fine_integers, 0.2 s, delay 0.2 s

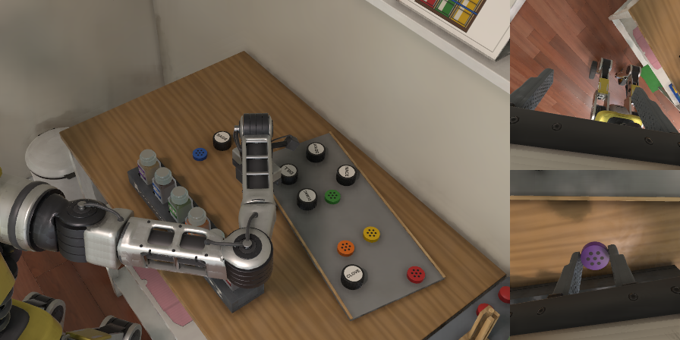R 363 -444 913, 0 -1 -100, -55 -84 0, 37. L 348 249 1169, 0 0 -100, 0 -100 0, 110. Base. Camera -479 -719 1973, 64 21 -74, 31 -95 0
36250,-44357,91332,30072,-8929,35,3661,34779,24874,116876,-31404,-24,-6,11000,0,0,0

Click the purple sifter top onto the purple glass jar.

37216,-33104,94483,30033,-9060,34,0,34786,24876,116873,-31411,-24,-10,11000,1,-4,-1
